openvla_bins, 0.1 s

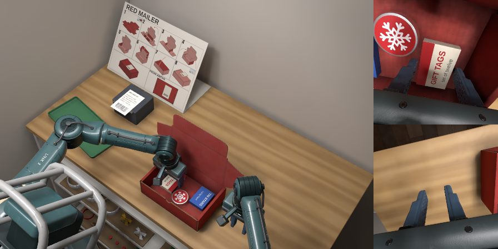R 156 302 1343, -2 65 76, -80 -46 38, 29. L -49 189 1584, 7 55 83, -79 -48 38, 61. Base. Camera 2141, 1 -64 -76

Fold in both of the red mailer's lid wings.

128 128 128 128 128 128 68 127 116 114 128 130 128 129 128 128 128
